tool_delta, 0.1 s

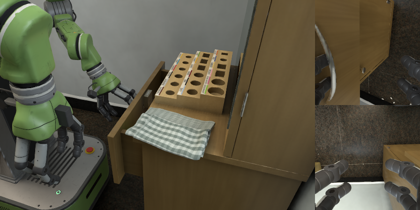R -184 357 322, 0 100 0, 30 0 95, 50, tips 18 -33 147, 18 33 147, -18 33 147, -18 -33 147. L -113 510 684, 47 87 -15, -83 50 26, 92, tips 18 53 147, 18 -55 146, -18 -56 146, -18 52 147. Base. Camera 564, 1 57 82, 100 -1 0

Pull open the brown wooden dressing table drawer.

R500500500500500500501t500499500i500500500m500500500r500500500 L499535480500500500484t500500500i500506500m500508500r500501500 B500500500
